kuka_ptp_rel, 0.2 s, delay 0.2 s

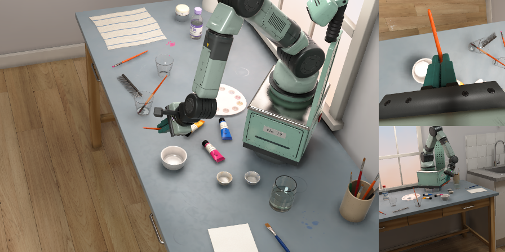R joints -48 39 18 121 -80 49 -95, 312 296 981, 58 -17 -80, 56 -62 54, 6. Camera -247 1519 2253, 26 -68 -68, -90 -42 7

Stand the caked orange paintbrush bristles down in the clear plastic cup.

PTP_REL {A1 3.83, A2 -1.12, A3 -3.39, A4 3.13, A5 -11.35, A6 -1.14, A7 12.63}
GRIP(0.2)
